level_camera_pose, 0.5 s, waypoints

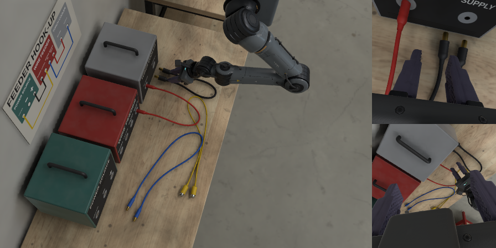R -178 1361 1210, -3 99 -13, 85 9 52, 94. L -18 1797 1039, -65 73 21, 27 -4 96, 34. Base. Camera 1913, 2 91 41, 100 -2 0
R456840552497599487585509552094 L496949510435573521527496596034 B500500500

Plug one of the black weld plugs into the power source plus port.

L496955520434573519526499596034
